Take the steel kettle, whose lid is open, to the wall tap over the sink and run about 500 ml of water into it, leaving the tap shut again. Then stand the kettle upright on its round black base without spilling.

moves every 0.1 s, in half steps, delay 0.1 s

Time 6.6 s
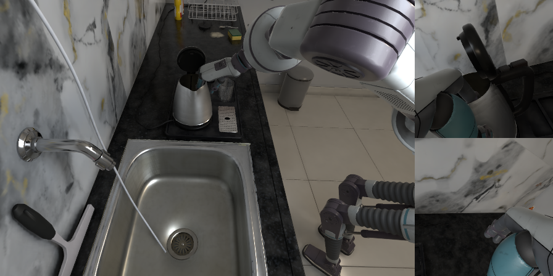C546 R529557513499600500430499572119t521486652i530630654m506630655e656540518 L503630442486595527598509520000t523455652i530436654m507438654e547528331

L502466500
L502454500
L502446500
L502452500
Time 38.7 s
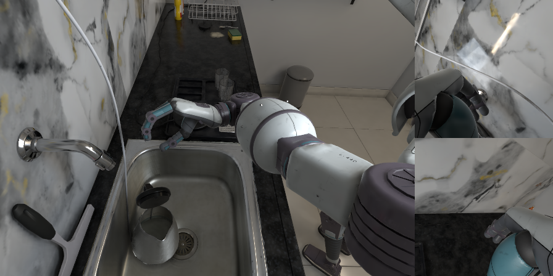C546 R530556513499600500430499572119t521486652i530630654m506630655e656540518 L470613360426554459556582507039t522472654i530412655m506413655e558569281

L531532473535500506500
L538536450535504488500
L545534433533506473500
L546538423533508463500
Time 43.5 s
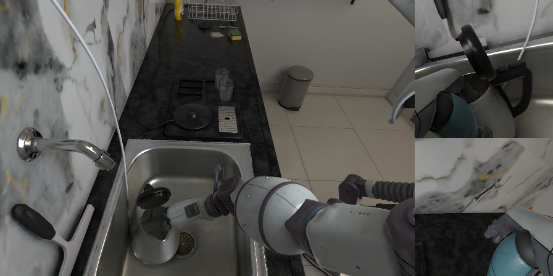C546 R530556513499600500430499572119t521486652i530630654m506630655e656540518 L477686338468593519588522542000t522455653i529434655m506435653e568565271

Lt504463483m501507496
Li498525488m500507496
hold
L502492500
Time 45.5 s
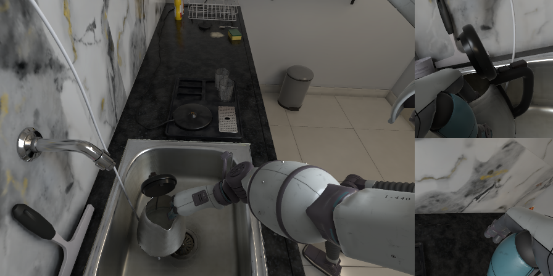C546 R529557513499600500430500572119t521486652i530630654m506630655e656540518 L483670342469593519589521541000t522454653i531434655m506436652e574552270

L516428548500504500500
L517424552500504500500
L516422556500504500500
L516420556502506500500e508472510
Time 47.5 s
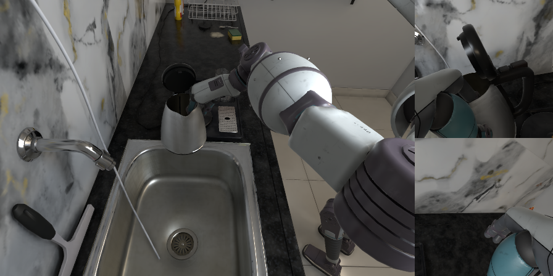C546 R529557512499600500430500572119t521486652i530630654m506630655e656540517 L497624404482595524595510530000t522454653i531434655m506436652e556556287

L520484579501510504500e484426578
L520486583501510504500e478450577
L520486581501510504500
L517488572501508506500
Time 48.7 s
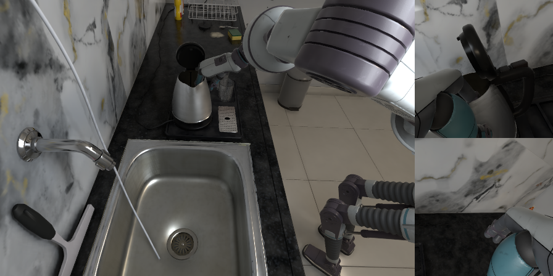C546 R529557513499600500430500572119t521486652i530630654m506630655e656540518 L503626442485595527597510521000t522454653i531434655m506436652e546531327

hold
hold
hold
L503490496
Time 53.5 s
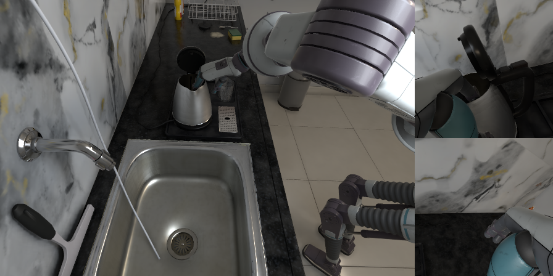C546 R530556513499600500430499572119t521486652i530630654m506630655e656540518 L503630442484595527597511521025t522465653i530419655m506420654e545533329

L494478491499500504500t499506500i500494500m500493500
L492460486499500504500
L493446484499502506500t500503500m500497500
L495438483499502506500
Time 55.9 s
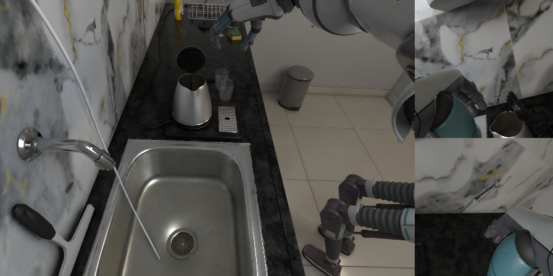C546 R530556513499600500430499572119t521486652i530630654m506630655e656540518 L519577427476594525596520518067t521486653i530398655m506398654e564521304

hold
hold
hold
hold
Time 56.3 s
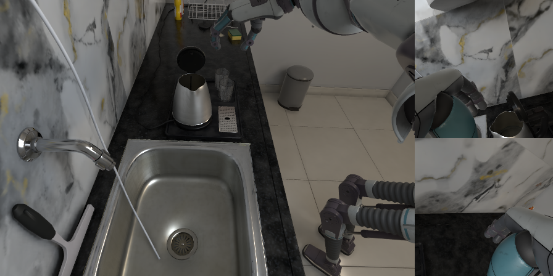C546 R530556513499600500430499572119t521486652i530630654m506630655e656540518 L519577427476594525596520518067t521486653i530398655m506398654e564521304

hold
hold
hold
hold
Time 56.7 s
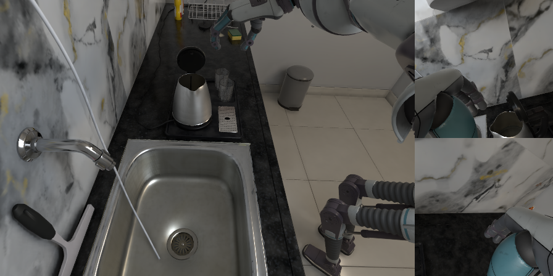C546 R530556513499600500430499572119t521486652i530630654m506630655e656540518 L519577427476594525596520518067t521486653i530398655m506398654e564521304

done
